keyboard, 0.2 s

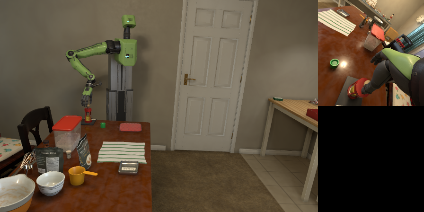R -555 590 1987, -1 100 -1, -15 -1 -99, 85, tips 15 -3 124, 21 97 125, 4 97 125, -13 97 121. Base. Camera 773, 2 28 96, 100 -6 0

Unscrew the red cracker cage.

> a17 f23 w17 e17 l1 x1
